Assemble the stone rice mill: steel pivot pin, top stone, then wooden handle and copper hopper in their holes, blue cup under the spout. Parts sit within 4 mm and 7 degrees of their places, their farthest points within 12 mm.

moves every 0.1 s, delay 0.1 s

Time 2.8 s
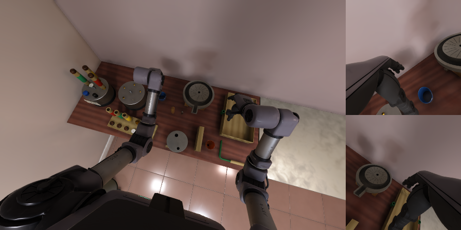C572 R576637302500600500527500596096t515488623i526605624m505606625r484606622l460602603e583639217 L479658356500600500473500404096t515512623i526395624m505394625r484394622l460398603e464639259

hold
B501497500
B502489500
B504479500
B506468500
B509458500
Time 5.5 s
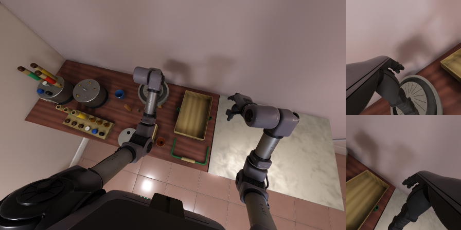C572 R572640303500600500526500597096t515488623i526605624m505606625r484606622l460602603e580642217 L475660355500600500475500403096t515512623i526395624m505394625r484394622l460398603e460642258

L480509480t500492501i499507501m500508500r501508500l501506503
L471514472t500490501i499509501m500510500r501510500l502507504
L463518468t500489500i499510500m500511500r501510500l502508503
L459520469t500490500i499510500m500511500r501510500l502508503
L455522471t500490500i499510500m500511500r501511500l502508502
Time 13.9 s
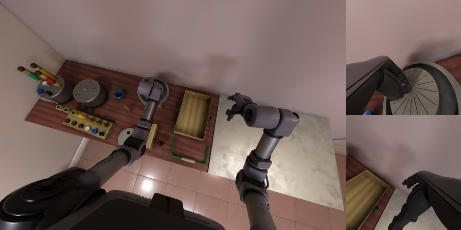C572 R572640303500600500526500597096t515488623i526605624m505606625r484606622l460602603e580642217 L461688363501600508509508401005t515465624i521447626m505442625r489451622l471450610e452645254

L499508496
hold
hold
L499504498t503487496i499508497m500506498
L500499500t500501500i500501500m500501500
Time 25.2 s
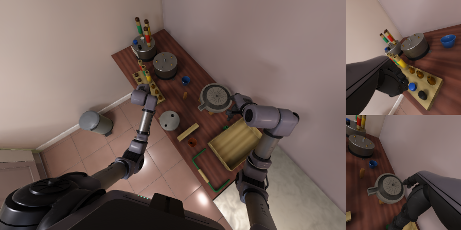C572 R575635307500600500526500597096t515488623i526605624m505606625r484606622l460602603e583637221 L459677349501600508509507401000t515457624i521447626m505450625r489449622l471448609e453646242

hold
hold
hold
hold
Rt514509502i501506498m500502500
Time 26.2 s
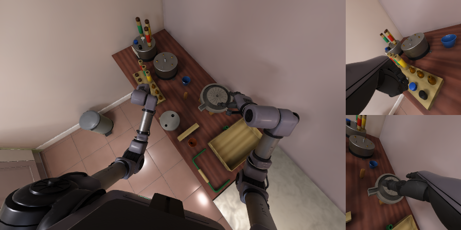C572 R575635306500600500526500597046t579579588i530637604m505643612r481635607l458613596e583637221 L460677349501600507509507401000t515457624i521447626m505450625r489449622l471448609e453646242

Rr499509490l498507492
Rt488508497i500503496m500505495r499506494l499503496
Rt494503499l500501499
hold
R498500501500500502500l499504495
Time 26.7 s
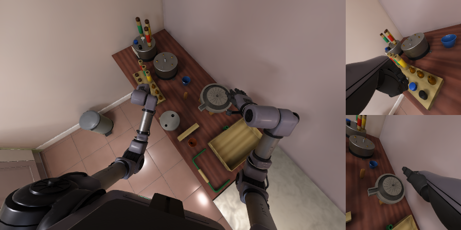C572 R575635306500600500526500597027t556604574i530640602m505653602r480645598l456619589e583637221 L460677349501600507509507401000t515457624i521447626m505450625r489449622l471448609e453646242

R495500502501501504500l499503496
R493500503501502505500
R490501504502502507500
R487501506502502510500
R485500506502503512500
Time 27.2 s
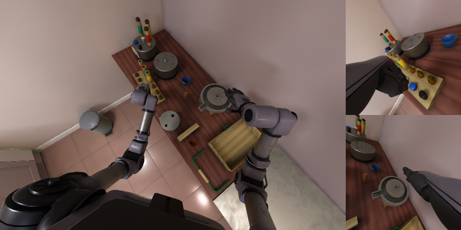C572 R570636308488599503529501596027t555604574i530640602m505653602r480645598l456620588e582638221 L460677349500600507509507401000t515457624i521447626m505450625r489449622l471448609e453646242

R483499507502504514500
R480498508502504517500
R478497509502505520500
R477495509502506522500
R475494509501507524500
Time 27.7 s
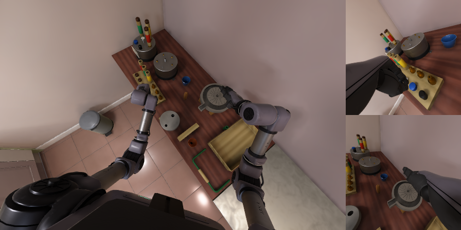C572 R558634313457590509536508593027t555604574i530640602m505653602r480645598l456620588e579638222 L460677349500600507509507401000t515457624i521447626m505450625r489449622l471448609e453646242

R474491509500507526500
R473489510499508529500
R474486510498509531500
R475483510496509533500
R477480511494509537500
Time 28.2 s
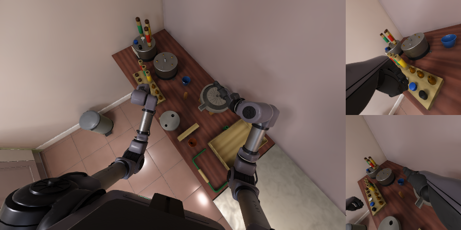C572 R543626318419556516539532586027t555604574i530640602m505653602r480645598l456620588e574640224 L460677349500600507509507401000t515457624i521447626m505450625r489449622l471448609e453646242

R480477512492510539500
R483475512490510541500
R487474512488510543500
R492474513485509546500
R498474514483508547500
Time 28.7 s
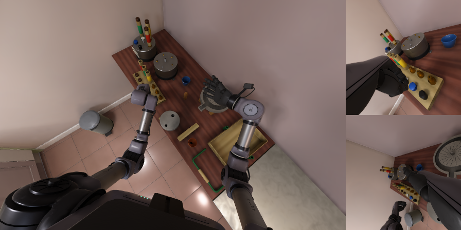C572 R534610325405489528513570570027t555604574i530640602m505653602r480645598l456620588e568641225 L460677349500600507509507401000t515457624i521447626m505450625r489449622l471448609e453646242

R505475517480507550500
R511478518477506553500
R516484519475504554500
R520489520474502556500
R525495520473500557500
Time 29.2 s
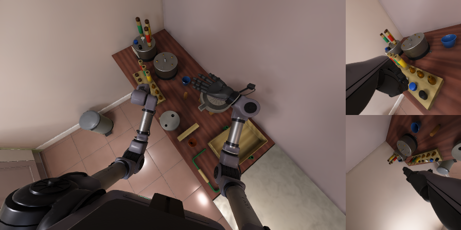C572 R542597336452432555443572539027t555604574i530640602m505653602r480645598l456620589e560642228 L460677349500600507509507401000t515457624i521447626m505450625r489449622l471448609e453646242

R530501519472498560500
R533506515474496561500
R538508510476493564500
R542506502480491563500
R547503494483489564500
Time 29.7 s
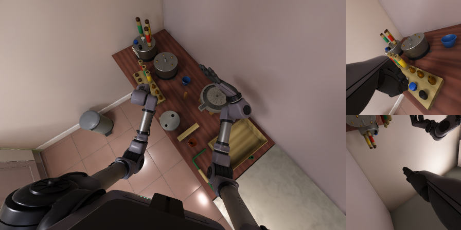C572 R564600344519451585402484512027t555604574i530640602m505653602r480645598l456620589e554643227 L460677349501600507509507401000t515457624i521447626m505450625r489449622l471448609e453646242

R548501486488487563500
R545502482492485562500
R543505480494481564500
R538508481496479564500
R532510482498477563500
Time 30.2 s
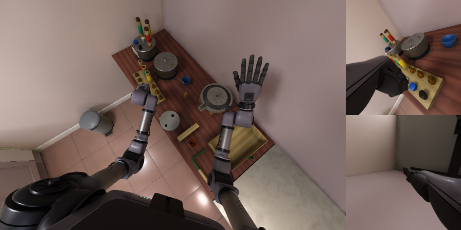C572 R587605336518496598476403500027t555604574i530640602m505653602r480645598l456620589e555646218 L460677349501600507509507401000t515457624i521447626m505450625r489449622l471448609e453646242

R526512483500475564500
R520513484502474564500
R515513486503474562500
R511513489504475558500
R509512494503477551500
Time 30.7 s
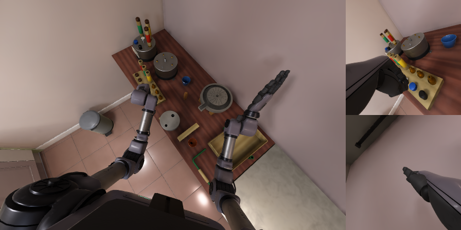C572 R596612328473487595578439514027t555604574i530640602m505653602r480645598l456620589e556647208 L460677349501600507509507401000t515457624i521447626m505450625r489449622l471448609e453646242

R507510499502480541500
R507508504501484530500
R506507508499487521500
R505504511499488514500
R503499510499489509500
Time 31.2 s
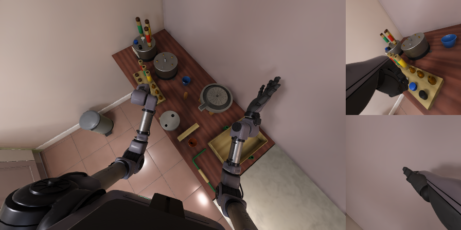C572 R599615330458468585591486539027t555604574i530640602m505653602r480645598l456620589e566646206 L460677349501600507509507401000t515457624i521447626m505450625r489449622l471448609e453646242

R500496509499489508500
R497495508499488507500
R494493508499487507500
R488493512498483507500
R478504521494478507500
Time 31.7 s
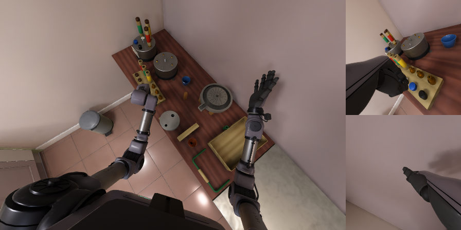C572 R595612335443462573579500561027t555604574i530640602m505653602r480645598l456620589e578642208 L460677349500600507509507401000t515457624i521447626m505450625r489449622l471448609e453646242

R471516528489475506500
R466527530485475505500
R463533528483477503500
R461534524481478503500
R459533520480479503500
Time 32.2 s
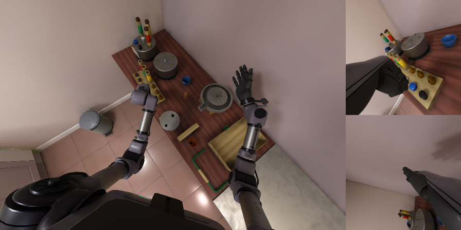C572 R576625348419471551545526585027t555604574i530640602m505653602r480645598l456620589e575639225 L460677349500600507509507401000t515457624i521447626m505450625r489449622l471448609e453646242

R459530515480479503500
R459528510480479502500
R459525506480480502500
R461521502481481501500
R463518498481482501500
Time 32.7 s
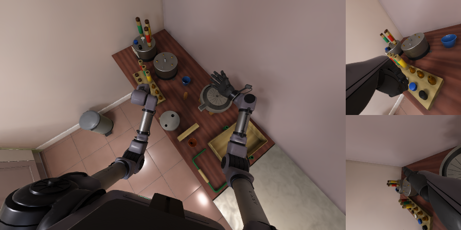C572 R554640352406480527510559580027t555604574i530640602m505653602r480645598l456620589e567633241 L460677349500600507509507401000t515457624i521447626m505450625r489449622l471448609e453646242

R465515495481483501500
R467513492482483500500
R470510491483484499500
R472508490484485499500
R475506489485486499500
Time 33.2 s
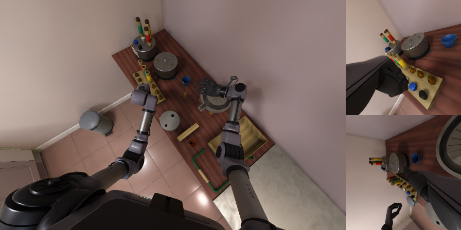C572 R536646347401484504489582556027t555604574i530640602m505653602r480645598l456620589e561627252 L460677349500600507509507401000t515457624i521447626m505450625r489449622l471448609e453646242

R479504488487487499500
R482502488487488499500
R484501488488489498500
R486501489490490498500
R488500491492492499500
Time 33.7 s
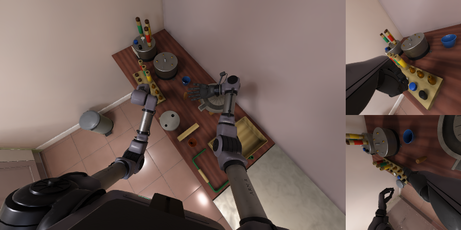C572 R527647341402485488482592535027t555604574i530640602m505653602r480645598l456620589e557622257 L460677349500600507509507401000t515457624i521447626m505450625r489449622l471448609e453646242

R492500492493493499500
R493499493494494498500
R495499495496496498500
R496500496497497499500
R498500497498498500500
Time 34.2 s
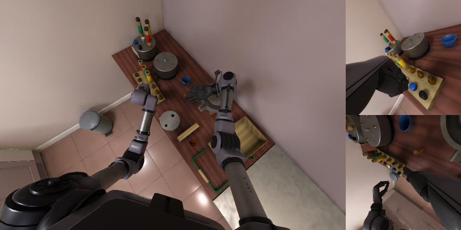C572 R523647336403485479481596522027t555604574i530640602m505653602r480645598l456620589e555619261 L460677349500600507509507401000t515457624i521447626m505450625r489449622l471448609e453646242

hold
hold
hold
Lt503496499i500497501m500499500
Lt523486495i502475504m500485505r499494502l500499501
Lt541473484i506440495m500448507r497468505l498491502
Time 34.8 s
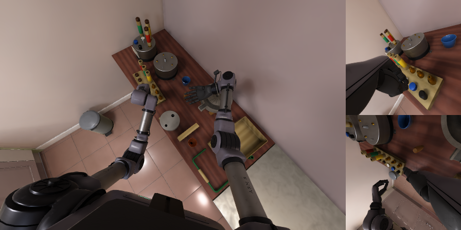C572 R523647336403485479480596521027t555604574i530640602m505653602r480645598l456620589e555619261 L460677349501600507509507401000t522454623i522440628m505446627r489448622l471447609e453646242

Lt542463470i508424477m500423494r494435496l492461498
Lt522458461i507440471m500423477r492421477l488444486
Lt498463466i504468477m500452475r494442472l488447476
Lt491478480m500475480l493468479
Lt491490493i500497496m500489489r499490490
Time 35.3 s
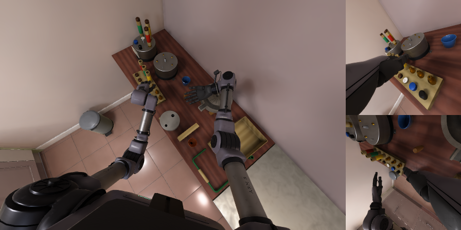C572 R523647336403485479480596521027t555604574i530640602m505653602r480645598l456620589e555619261 L460677349501600507509507401027t559399576i530360601m505352608r480359601l457383591e453646242

Lt497497498i500496496l499495495
R500502498 L501500498499499499500l500498497
R499507495 L502499494496496499500
R497515489 L503498491493493497500t501500500
R495525481 L504498490490489495500
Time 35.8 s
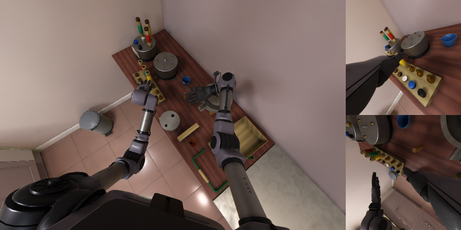C572 R523650334403485479481596521027t555604574i530640602m505653602r480645598l456620589e554621259 L461676347503600502514502401029t556396574i530356597m505347602r480355597l456379587e455646243

R493534475 L503499489487487494500l500498498
R492539472 L504499489487487494500
R492540473 L504498489488487493500l500498497
R494538476 L503499488488487492500t499500500
R496532481 L503498489488487491500l500499498
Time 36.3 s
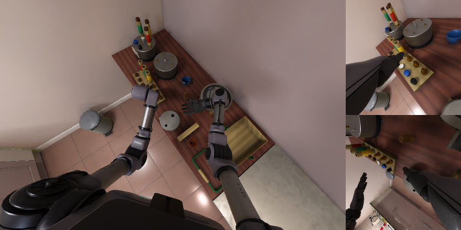C572 R519670320403485479480596521027t555604574i530640602m505653602r480645598l456620589e550632247 L463676340518597482537477410030t556396574i530357597m505347602r480355597l456379587e456644248

R497521489 L503498489489487491500l500498498
R498513494 L503499489489487491500
R499507498 L502500488490487490500
R500504500 L502499488491487489500l500499498
L502500487491487489500
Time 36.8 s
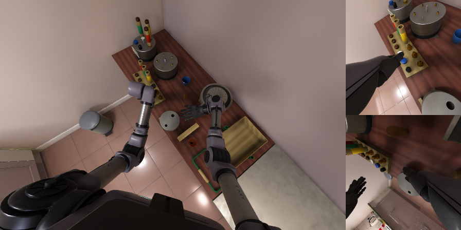C572 R518677317403485479480596521027t555604574i530640602m505653602r480645598l456620589e550633246 L465675334538588472549455426030t556396574i530357597m505347602r480355597l456377585e453644250

L503500488491488489500
L503500488492488488500l500499499
L502500487493487488500
L502501486494487487500l500498498
L502501486494487487500l500498498
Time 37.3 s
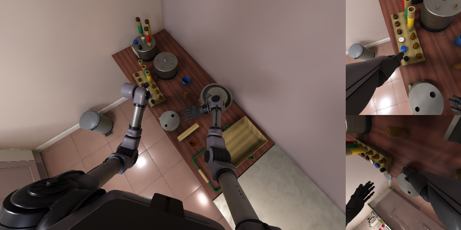C572 R518677317403485479480596521027t555604574i530640602m505653602r480645598l456620589e550633246 L468675326565571473552432448030t556396574i530357597m505347602r480355597l456378585e443646247

L502501487495487487500
L503501487495487487500
L503501486496487486500
L503501485497487485500
L502502485498487486500
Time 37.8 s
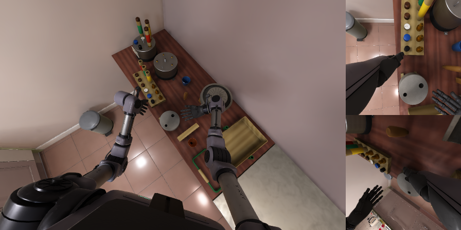C572 R518677317403485479480596521027t555604574i530640602m505653602r480645598l456620589e550633246 L470674319586550487543417466030t556396574i530357597m505347602r480355597l456377585e429648236

L503502486498487486500
L504502486499487486500
L504502485500487486500
L504503484500486485500
L503503485501487485500
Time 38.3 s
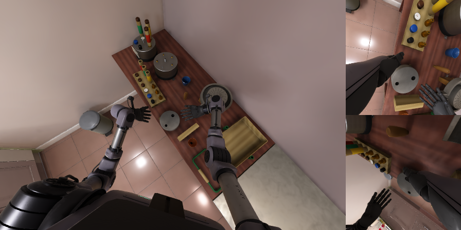C572 R518677317403485479480596521027t555604574i530640602m505653602r480645598l456620589e550633246 L473674312596526508527407476030t556396574i530357597m505347602r480355597l456377585e419646220

L504503485502487486500
L504504485503487486500
L505505484503486486500
L504506486503487487500
L505507489504489489500
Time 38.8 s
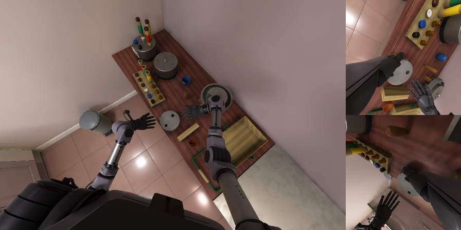C572 R518677317403485479480596521027t555604574i530640602m505653602r480645598l456620589e550633246 L475676305595500532508403476030t556396574i530357597m505347602r480355597l456377585e417643201

L503507492503492492500
L502505495501496496500
L500504498
L500502500500500500500
L500501500
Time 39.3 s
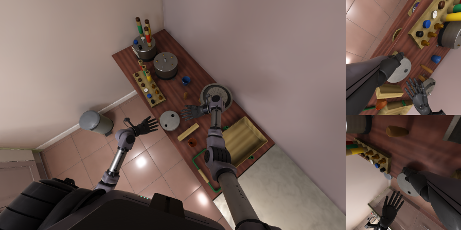C572 R518677317403485479480596521027t555604574i530640602m505653602r480645598l456620589e550633246 L476678303592492539503404474030t556396574i530357597m505347602r480355597l456377585e420642196

hold
hold
R499506500 L500506500
R499513499 L500513501
R499521499 L501521501
R498526499 L502526501
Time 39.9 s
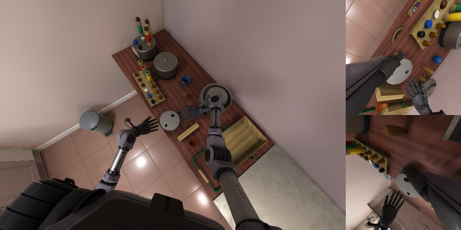C572 R518682317404485479480596521027t555604574i530640602m505653602r480645598l456620589e551631249 L476683303592492539503404474030t556396574i530357597m505347602r480355597l456377585e421642198

R493520498 L507521502500499500500
R487512496 L513511504
R483504494 L517503505500500500500
R482498494 L518497505
R478496492 L519493506
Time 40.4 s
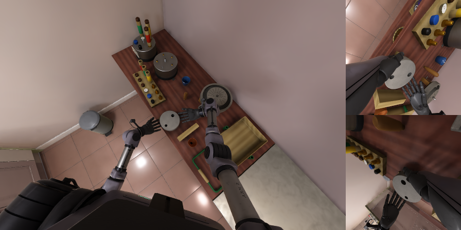C572 R513688315403488479483596522029t555604574i530640602m505657598r480646596l456620589e548631248 L481689305592494540505404474032t556396574i530357597m505342596r480353595l456377585e429645199

R475496491r500499501 L522493507m500504505r500503503
R476497491m500496506r500496504 L520494507m500505507r500504505
R478498492m500495507 L518495506i500503503m500508511r501508510
R481499492i500503497r501493510 Li500503503m500510514r501510513
Ri500503497m500490513r501491512 Li500503502m500512516r501511515
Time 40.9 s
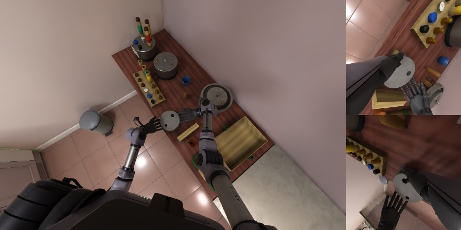C572 R509687315402495480491597524032t555604574i530641599m505661591r479651589l456620589e542635242 L485688306591502541512404477035t556396574i531355595m505337588r479348587l456377585e438645199

Ri500502496m500488515 Li500502502m500513518r502513516
R484499493497498512500i500503495m500487516r501489513 Li500502502m500515519r502513516
Ri500500499m500487516 L512495504m500516520r502515518
R483494493m500486516r501489512 L512491505503501488500i500502502m500517520r502515518
R483489494495498512500i500499502m500485516 L512486506i500502503m500518522r502516519
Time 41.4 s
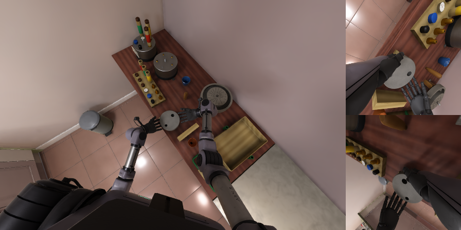C572 R509687315402496480492597524033t555604574i530644596m505660593r479650591l456620588e541635242 L485688306591503541513403478034t556396574i530356596m505338590r479349589l456377585e438645199

R484480496494499512500m500484517r501489513 L513478508502502488500i500502503m500520523
R486471499494500512500r501487515 L514469512502502488500m500521524
R492466504495502513500m500482520r502485518 L517463517503504488500i500503503m500523525
R498464507496503514500m500480523r502483520 L522461521504506487500m500524526r502518520
R505464512497505514500m500478524r502482521 L529460527505507487500m500525527r502519520
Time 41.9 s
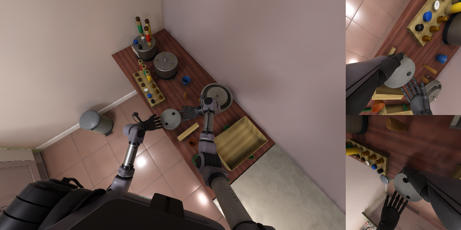C572 R512675317401494485491597520034t555604574i530644596m505662588r479652587l456620588e542636240 L487676310593501536509402480033t556396574i530357597m505339591r479349590l456377585e438646204

R510464516498506513500m500477525r502481522 L535461531504509487500m500527527r502520521
R513466518498507513500i500499501m500476526r502480523 L540463534504510487500m500528528r502520521
R514469519498508513500m500475527r502479523 L542465535504510487500m500529528r502521521
R515472518499509512500m500474527r503478523 L545468534503510487500m500530528r503522521
R514473518500508512500m500473528r503476524 L546471532503510486500i500499499m500531528r503523522
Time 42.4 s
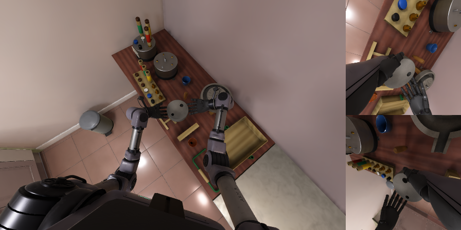C572 R527662327400495500495597522033t555604574i530643597m505661591r479650590l456620588e551636242 L500662324598500522505402479031t556396574i530359599m505341594r479351593l456377585e447649225

R514475519500508511500m500472528r503475524 L549472532503511486500i500498498m500532528r503525522
R513476521500508511500m500471528 L550473531502510486500m500531527r503526522
R512478520500509510500m500471527r503474523 L551474530501510486500r503526522
R512479520500508510500m500470528r503474524 L554475529501510486500m500530526r503525521
R512480522501508510500r503474523 L555477528501510486500m500530525r503525521
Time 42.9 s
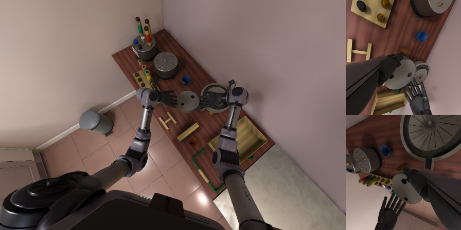C572 R545653337402502517506597522032t555604574i530643597m505658595r480648594l456620588e561632245 L517654339600500504501402478031t556396574i530357597m505343598r480354596l456377585e460643250

R513481523502507510500r503473523 L557478527500509486500m500530525
R512483523502506509500m500470526r503472523 L558479524499509486500r503526521
R512485523501506508500m500469526r503472523 L559480522499508486500
R512486524501505508500m500469526 L560482521499507486500
R512488525502504508500m500469526l500499500 L560484519499506487500
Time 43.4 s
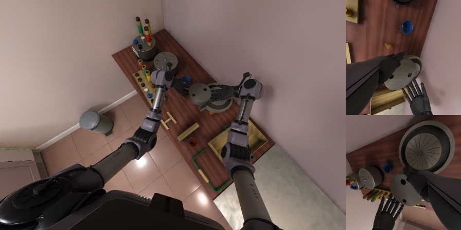C572 R562649347405512530518597519030t555604574i530643597m505656598r480645597l456620588e569625251 L537648353599501490499402478031t556396574i530357597m505344598r480355597l456377585e471628271

R508491523503503509500 L556486514498505487500r503526521
R503494519503502509500m500469525r503473521 L550489509498503487500
R495497515503501510500m500469525l499504495 L542493503497502487500
R491498513503500511500 L536495499
R486498511 L530494497497501486500r503527521
